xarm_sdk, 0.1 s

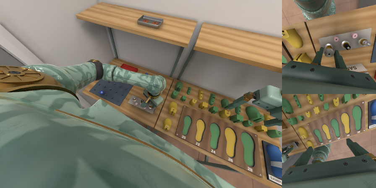R 405 -243 292, 0 0 -100, 0 -100 0, 110. L 342 117 82, -1 0 -100, 31 95 0, 35. Base. Head 32 59. Camera 94 36 631, 43 27 -86, 54 -84 0
right.set_servo_cartesian([405.4, -242.5, 292.3, -180.0, 0.1, -0.1])
right.set_gripper_position(850)
left.set_servo_cartesian([342.2, 117.2, 81.8, -179.9, -0.3, 161.9])
left.set_gripper_position(273)
base.move(0.0, 0.0, 0.0)
head.move(32.5, 59.3)

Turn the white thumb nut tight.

right.set_servo_cartesian([405.2, -242.3, 292.3, -180.0, 0.0, -0.1])
left.set_servo_cartesian([342.6, 117.2, 82.5, -180.3, 0.1, 192.4])
base.move(0.1, 0.0, 0.0)
